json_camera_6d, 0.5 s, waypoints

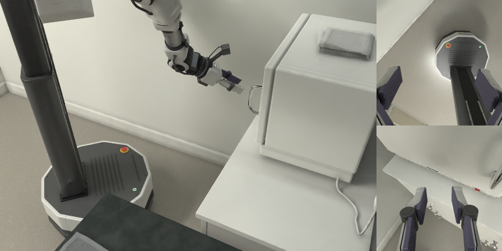R 158 -132 1181, 83 32 46, 10 72 -68, 35. L -140 -621 1659, 2 78 63, 30 60 -75, 96. Camera 1642, -2 -78 -63
{"right": {"position": [0.158, -0.132, 1.181], "rotation": [0.553, -0.609, -0.569, 0.097, 0.725, -0.682], "gripper": 0.035}, "left": {"position": [-0.140, -0.621, 1.659], "rotation": [0.955, -0.200, 0.220, 0.297, 0.597, -0.745], "gripper": 0.096}}

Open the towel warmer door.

{"right": {"position": [0.153, -0.091, 1.132], "rotation": [0.363, -0.677, -0.640, -0.170, 0.627, -0.760], "gripper": 0.030}, "left": {"position": [-0.140, -0.621, 1.659], "rotation": [0.955, -0.201, 0.220, 0.297, 0.596, -0.746], "gripper": 0.096}}
